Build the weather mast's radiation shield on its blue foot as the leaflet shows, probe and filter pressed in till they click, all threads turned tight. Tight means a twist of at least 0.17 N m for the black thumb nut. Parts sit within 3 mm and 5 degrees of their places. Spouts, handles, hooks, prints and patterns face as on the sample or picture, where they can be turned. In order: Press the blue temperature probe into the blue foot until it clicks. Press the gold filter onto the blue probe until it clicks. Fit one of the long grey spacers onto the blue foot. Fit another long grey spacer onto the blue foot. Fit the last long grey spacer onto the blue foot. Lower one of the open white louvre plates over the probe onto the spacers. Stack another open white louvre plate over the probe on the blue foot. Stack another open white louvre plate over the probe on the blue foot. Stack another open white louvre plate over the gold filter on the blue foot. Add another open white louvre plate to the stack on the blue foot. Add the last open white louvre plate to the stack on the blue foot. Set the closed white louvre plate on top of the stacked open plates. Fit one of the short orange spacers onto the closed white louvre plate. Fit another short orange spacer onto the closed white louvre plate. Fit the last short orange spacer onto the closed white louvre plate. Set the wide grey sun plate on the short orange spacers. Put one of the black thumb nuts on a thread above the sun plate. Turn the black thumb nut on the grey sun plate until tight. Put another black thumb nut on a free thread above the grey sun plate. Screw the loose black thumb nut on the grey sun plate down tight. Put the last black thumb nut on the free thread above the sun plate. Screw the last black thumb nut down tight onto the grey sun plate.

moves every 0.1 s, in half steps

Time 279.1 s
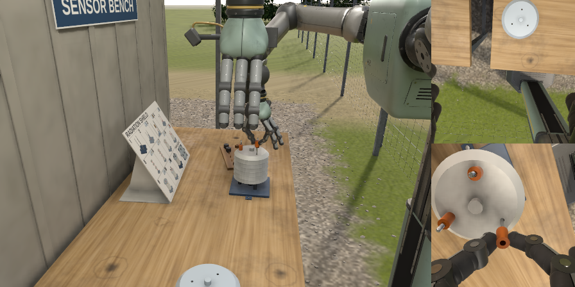C522 R537614533504600498588496452007t500486644i523582644m500511646r477577645e569511592 L511542394499600501515500599126t500576645i523426647m500426647r477426647e572466350

hold
hold
R503508500
R503518500
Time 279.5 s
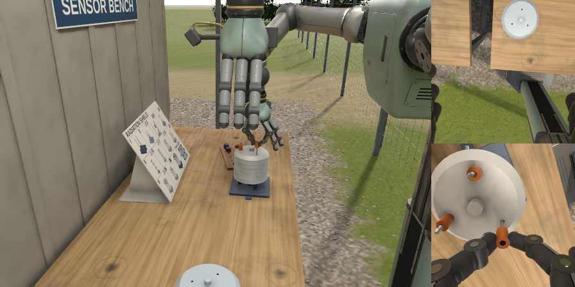C522 R537616533504600498588496452007t500486644i523582644m500511646r477577645e569512592 L511542394499600501515500599126t500576645i523426647m500426647r477426647e572466350

R503526500
R503530500
R503524500
R501514502500500500500
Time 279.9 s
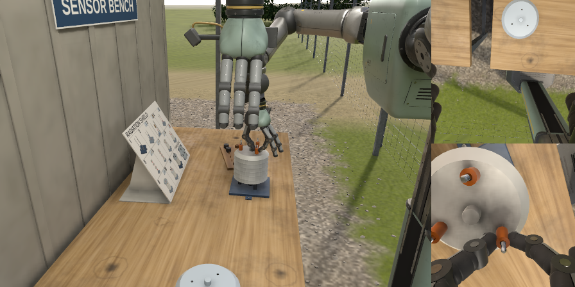C522 R537622533504600498588496453007t500486644i523582644m500511646r477577645e568515591 L511542394499600501515500599126t500576645i523426647m500426647r477426647e572466350

hold
R503500500
hold
hold
R503502500t500506498i500499500m500492497
